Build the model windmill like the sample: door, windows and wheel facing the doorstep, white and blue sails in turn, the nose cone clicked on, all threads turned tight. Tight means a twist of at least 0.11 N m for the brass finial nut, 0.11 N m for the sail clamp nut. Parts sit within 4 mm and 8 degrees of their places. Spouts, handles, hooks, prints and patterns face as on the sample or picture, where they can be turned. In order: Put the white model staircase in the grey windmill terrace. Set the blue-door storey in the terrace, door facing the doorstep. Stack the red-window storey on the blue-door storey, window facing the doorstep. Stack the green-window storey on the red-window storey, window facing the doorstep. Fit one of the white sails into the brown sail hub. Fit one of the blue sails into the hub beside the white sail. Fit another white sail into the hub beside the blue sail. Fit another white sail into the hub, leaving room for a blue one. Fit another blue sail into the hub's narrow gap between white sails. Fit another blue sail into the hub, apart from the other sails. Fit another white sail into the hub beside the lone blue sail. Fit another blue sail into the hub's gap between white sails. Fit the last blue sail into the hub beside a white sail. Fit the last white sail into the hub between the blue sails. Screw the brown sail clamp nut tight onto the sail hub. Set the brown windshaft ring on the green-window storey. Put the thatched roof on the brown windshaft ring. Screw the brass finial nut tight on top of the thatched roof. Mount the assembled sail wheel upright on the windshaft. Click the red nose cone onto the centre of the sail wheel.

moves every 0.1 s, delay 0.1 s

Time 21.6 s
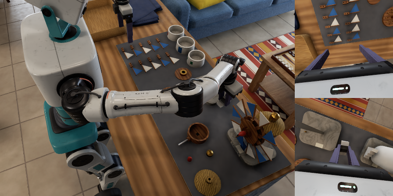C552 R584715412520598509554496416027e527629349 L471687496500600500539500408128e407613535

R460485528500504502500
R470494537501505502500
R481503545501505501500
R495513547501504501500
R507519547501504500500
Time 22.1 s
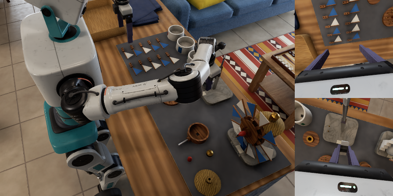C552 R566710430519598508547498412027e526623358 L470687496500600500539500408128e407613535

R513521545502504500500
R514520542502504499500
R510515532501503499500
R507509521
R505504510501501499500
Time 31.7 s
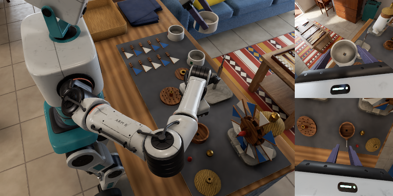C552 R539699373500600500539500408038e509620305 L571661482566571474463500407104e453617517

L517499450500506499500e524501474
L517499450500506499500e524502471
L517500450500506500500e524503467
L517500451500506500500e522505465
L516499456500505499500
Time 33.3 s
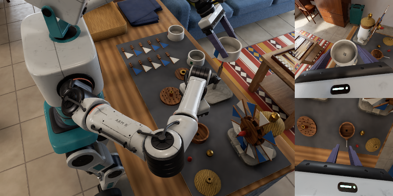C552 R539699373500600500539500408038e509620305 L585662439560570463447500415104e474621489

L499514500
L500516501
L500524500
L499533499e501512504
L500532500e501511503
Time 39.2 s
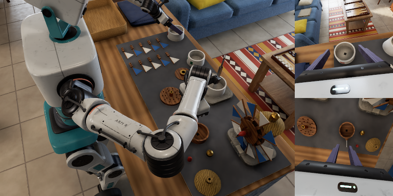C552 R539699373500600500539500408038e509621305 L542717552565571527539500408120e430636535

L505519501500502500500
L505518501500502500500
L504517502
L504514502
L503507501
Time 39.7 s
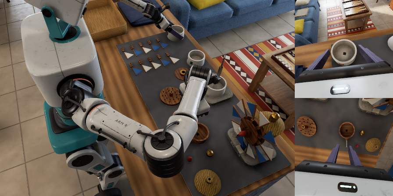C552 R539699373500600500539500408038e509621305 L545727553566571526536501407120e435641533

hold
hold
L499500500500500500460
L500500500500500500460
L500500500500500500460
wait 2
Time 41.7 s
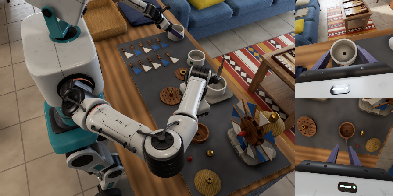C552 R539699373500600500539500408038e509621305 L545726553566571526537501407101e435641533

L499497502500481500500
L499501502500481499500
L499502502500485499500
L499501502500491500500
L499500501500496500500
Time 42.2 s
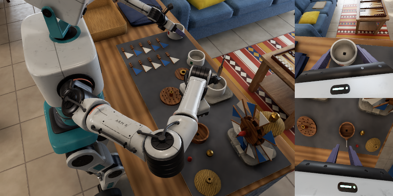C552 R539699373500600500539500408038e509621305 L545725554555571545563500422101e440644531

L500500499
hold
hold
hold
L500503500
L500506500
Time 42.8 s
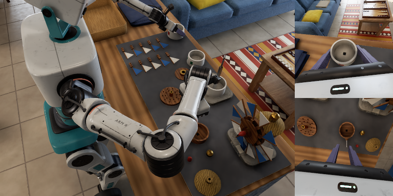C552 R539699373500600500539500408038e509621305 L544725554553571547566500425101e441644530

L500507500
L500506500
L500504500
hold
hold
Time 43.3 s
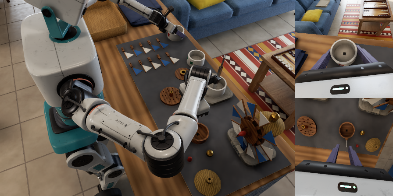C552 R539699373500600500539500408038e509621305 L545728555553570547566500425101e442646530

L500501500499500500520
hold
hold
hold
hold
hold
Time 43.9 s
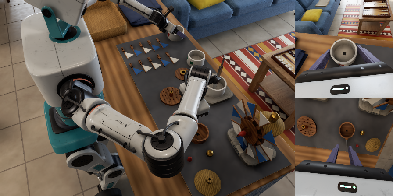C552 R539699373500600500539500408038e509621305 L544728554553571547566500425119e442646530

L498497499
L494493495
L490486491500501500500
L487480488500502500500
L490480491500508500500
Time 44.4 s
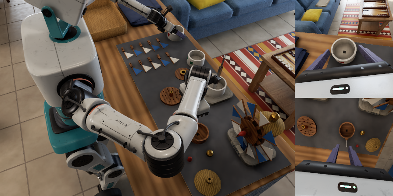C552 R539699373500600500539500408038e509621305 L542725552554571546565500424121e439644531

L497486497500517501500
L503492503500524501500
Re500500499 L506495505500526500500e486488505
L506496505500522499500
L505495505500515499500
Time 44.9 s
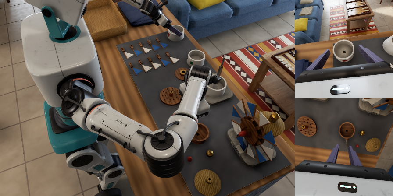C552 R539699373500600500539500408038e509621305 L541718551565571526537500407121e428638536

L503498503500509500500e498499500
hold
hold
hold
hold
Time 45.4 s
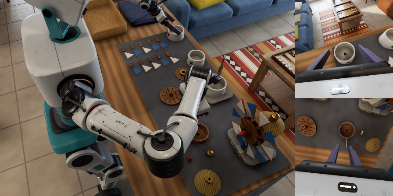C552 R539699373500600500539500408038e509621305 L542717552569571515522500402121e428637536

hold
hold
L502507500
L504515500
L505518501
L505518501
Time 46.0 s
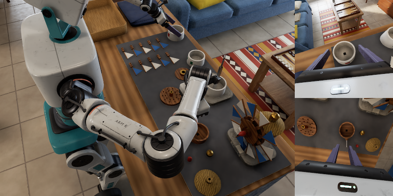C552 R539699373500600500539500408038e509621305 L543721552569571515522500402121e429639535

L504516502
L503514502
L502508500
hold
hold
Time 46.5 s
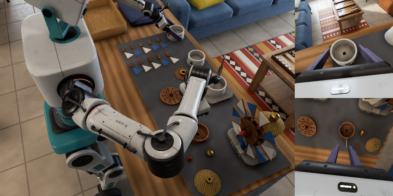C552 R539699373500600500539500408038e509621305 L545728553569571515522500402121e433643534

L500500500500500500460
L500500501500500500460
L500500500500500500460
hold
hold
L500500500500500500460
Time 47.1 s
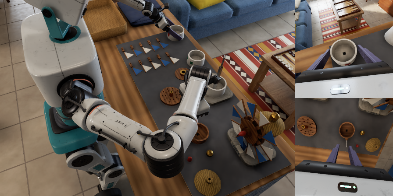C552 R539699373500600500539500408038e509621305 L545728553569571516522500402104e434643534

L500500500500500500490
L500500500500500500490
L500500500500500500490
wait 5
L500492500
L501483497
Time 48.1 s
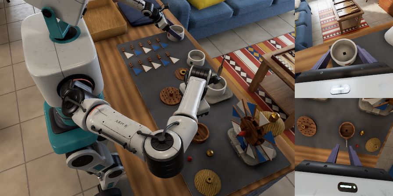C552 R539699373500600500539500408038e509621305 L545728553569571516522500402099e433643534

L506475484
L511470470
L515469462e508485497
L516470459e513483494
L517469457
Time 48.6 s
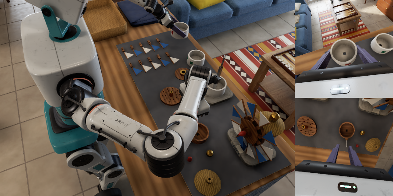C552 R539699373500600500539500408038e509620305 L550713539569571516522500403099e434637534

L515470457
L516468457
L516470458500500500500
L516470458e521482485
L516469457
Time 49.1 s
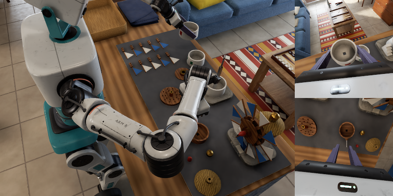C552 R539699373500600500539500408038e509621305 L559696515569571516523500403099e442629529

L516469457
L516470458
L516469459e521483477
L516469458e521484475
L516469457e521485472
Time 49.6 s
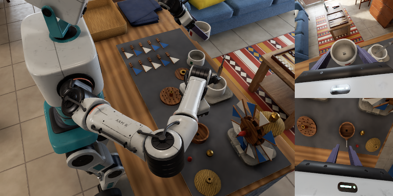C552 R539699373500600500539500408038e509621305 L567679491569571516523500403099e454620517

L516470457e520486470
L517472456e520488468
L518477454e521491464
L519484452500501499500e521495461
L519492451e521500458
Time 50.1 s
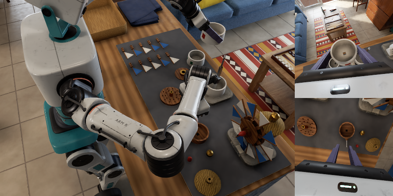C552 R539699373500600500539500408038e509620305 L576664466568571516522500403099e466613499

L518497451
L517500454500500499500
L513501466
L508502478
L504501490
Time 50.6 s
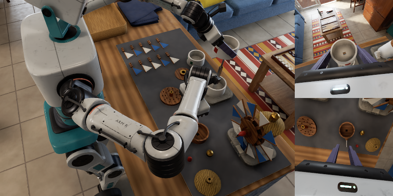C552 R539699373500600500539500408038e509620305 L585664443569571516522500403099e476616476

hold
hold
hold
hold
L500504500
L500509500500500501500
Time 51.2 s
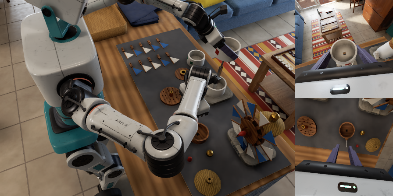C552 R539699373500600500539500408038e509621305 L585664441569570516522500402099e477617473

L500513500
L500516500
L500523500e501505501
L500530500e502509501
L499531499
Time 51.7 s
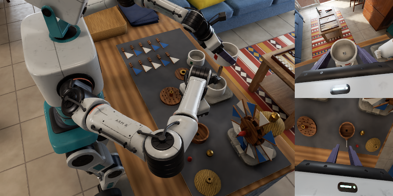C552 R539699373500600500539500408038e509621305 L586673441569571516522500402099e478620474

L499528500
L500521501
L500517500
L500521501
L500527501
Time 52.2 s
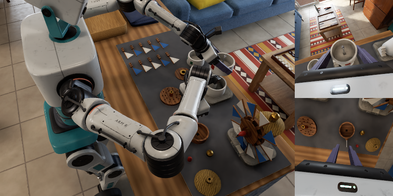C552 R539699373500600500539500408038e509621305 L585687441569571515522500402099e479627474

L500534501e503515496
L500538501
L500533501
L500527501
L500519501
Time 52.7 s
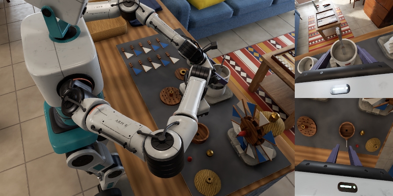C552 R539699373500600500539500408038e509621305 L586705441569571515522500402099e480636473

L500512501
L500505501
hold
hold
L500501501500500500521
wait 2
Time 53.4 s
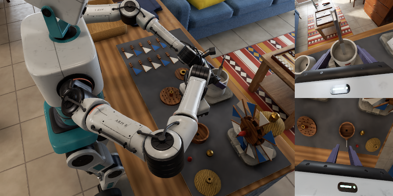C552 R539699373500600500539500408038e509621305 L586711441569571515522500402099e481640472

hold
hold
hold
L497497498
L492493497
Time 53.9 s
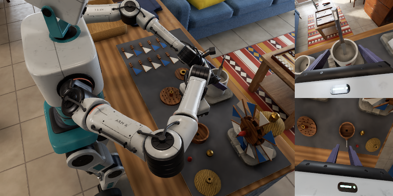C552 R539699373500600500539500408038e509621305 L586711442569571515522500402120e481640472

L486487497e498481509
L481481497e497476512
L475480500500500501494
L468483506500501501500
L467487517500503502500
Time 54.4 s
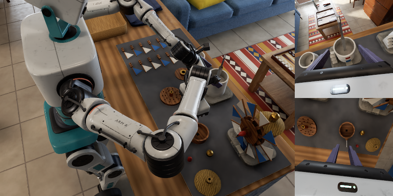C552 R539699373500600500539500408038e509621305 L577703440569571515522500402120e479630479

L471492530500504502500e481482541
L479498540499504502500e479487541
L488505546499504503500
L496512548500504503500
L500519547500503502500
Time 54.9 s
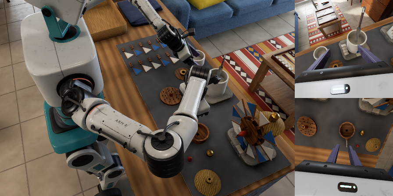C552 R539699373500600500539500408038e509621305 L563700458568573510515500401114e469622500

L503521545500503502500e487510521
L504521545500504502500e489510517
L504521544500503502500e490512515
L504521542500503502500e491514513
L503517534500503501500e494511509
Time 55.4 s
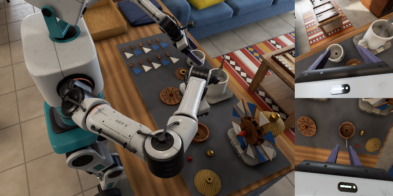C552 R539699373500600500539500408038e509621305 L565711483565576505508500400114e462628513

L502512524e496506505
L501506513
L500502504500500500500
hold
hold
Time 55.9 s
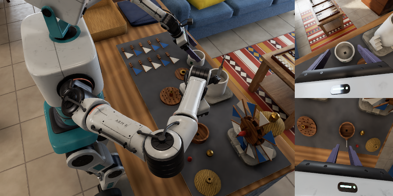C552 R539699373500600500539500408038e509621305 L566717495564576503505500400114e459632516

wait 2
L503507500
L505515500500500501500
L505519499
L505518500
L504516500
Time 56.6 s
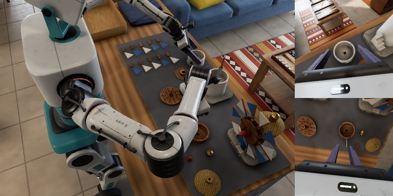C552 R539699373500600500539500408038e509621305 L568723495564577503505500400114e462636514

L504513501
L502508500
hold
hold
L500500500500501500460
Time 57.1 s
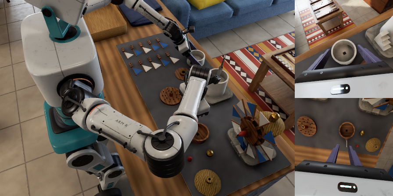C552 R539699373500600500539500408038e509621305 L569728495564577503505500400114e463640512

L500500500500500500460
L500500500500500500460
hold
L500500500500500500460
L500500500500500500490
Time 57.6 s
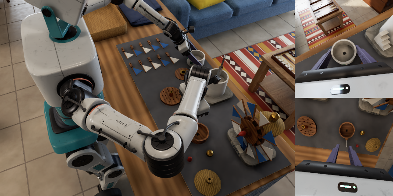C552 R539699373500600500539500408038e509621305 L569728494564577503504500400095e463640512

L500500500500500500490
L500500500500500500490
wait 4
L500492500
L501482498e498486501
L504469490e500479498
L506460481e502477495
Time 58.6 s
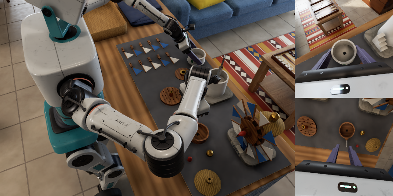C552 R539699373500600500539500408038e509621305 L570723494564577503505500400095e463638512

L508455474e504475491
L509453472e505475488
L508453472e505477487
L509453472e504478486
L509453472e506479483
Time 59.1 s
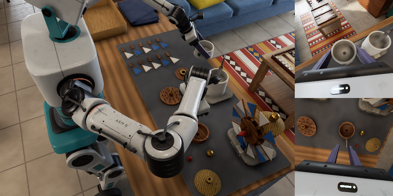C552 R539699373500600500539500408038e509621305 L574698479564577503505500400095e465624507

L509453473e505480482
L509453472e506482480
L509454471e506483478
L510457468e508486473
L512463464e510490468
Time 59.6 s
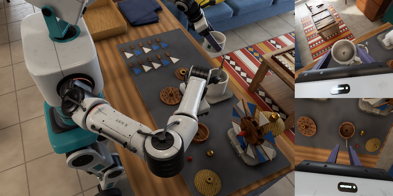C552 R539699373500600500539500408038e509620305 L579672463564577503505500400095e468614496

L514477458e513497462
L515490456e514503459
L512499465
L507503478
L503503490
